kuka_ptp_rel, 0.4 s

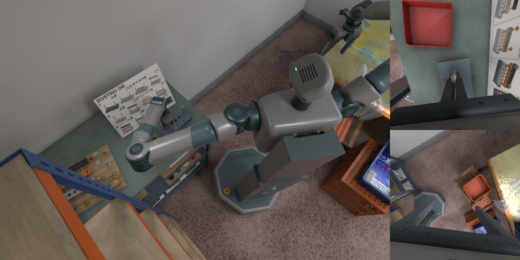R joints -13 137 4 121 -52 59 -153, 452 -414 314, 0 0 -100, 0 -100 0, 128. L joints 86 108 -107 126 78 -72 144, 277 583 54, 0 1 -100, 82 57 0, 4. Torso joints 752. Base. Camera -330 455 1253, 42 -4 -91, -15 -99 -3

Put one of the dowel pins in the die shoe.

L: PTP_REL {A1 -0.61, A2 -0.86, A3 -1.43, A4 -1.21, A5 -0.22, A6 2.00, A7 -0.72}
L: GRIP(0.0)
